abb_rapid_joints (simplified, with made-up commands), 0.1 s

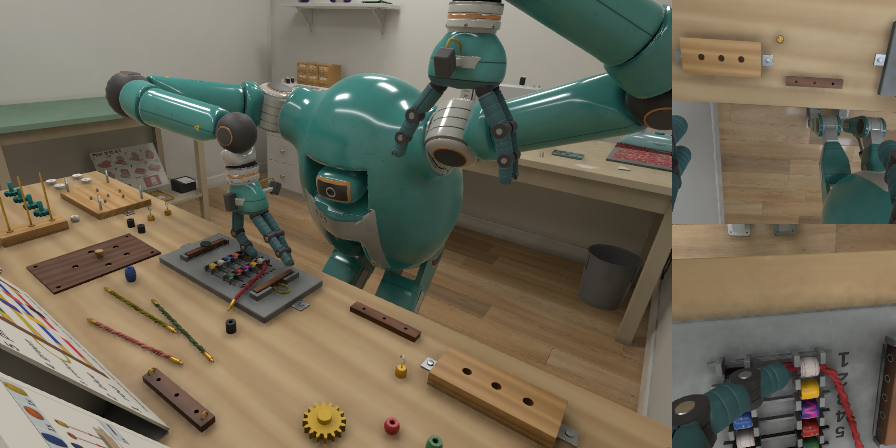R joints 118 55 -79 130 92 -75 11, 362 -33 31, 0 14 -99, 1 99 14, 81, tips 0 -5 140, 12 82 143, -12 104 128. L joints 161 103 -88 118 -52 115 -35, 340 322 293, 0 0 -100, 0 -100 0, 126, tips 0 75 145, 12 -74 147, -12 -74 147. Torso joints 356. Base. Camera 851 517 434, -73 -54 -42, -60 80 4
T_ROB_R: MoveAbsJ [117.6,55.1,-79.3,129.8,92.5,-75.4,11.3], v10, fine, tool0;
T_ROB_R: g_MoveTo 81.3;
T_ROB_R: Set_thumb [0.0,-5.3,140.1];
T_ROB_R: Set_index [11.5,82.3,142.9];
T_ROB_R: Set_middle [-11.5,103.8,128.1];
T_ROB_L: MoveAbsJ [161.2,103.5,-88.5,117.9,-51.7,114.9,-35.1], v10, fine, tool0;
T_ROB_L: g_MoveTo 126.1;
T_ROB_L: Set_thumb [0.0,75.1,145.4];
T_ROB_L: Set_index [11.5,-74.0,146.6];
T_ROB_L: Set_middle [-11.5,-74.0,146.6];
Set_torso [355.9];
Set_base [0.0,0.0,0.0];

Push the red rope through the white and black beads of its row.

T_ROB_R: MoveAbsJ [118.4,55.6,-78.4,129.9,94.0,-76.0,10.9], v40, fine, tool0;
T_ROB_R: g_MoveTo 80.4;
T_ROB_R: Set_thumb [0.0,-5.5,138.2];
T_ROB_R: Set_index [11.5,81.8,142.7];
T_ROB_R: Set_middle [-11.5,103.2,127.8];
T_ROB_L: MoveAbsJ [161.2,103.5,-88.4,117.9,-51.7,114.9,-35.1], v10, fine, tool0;
Set_base [0.1,-0.1,0.0];
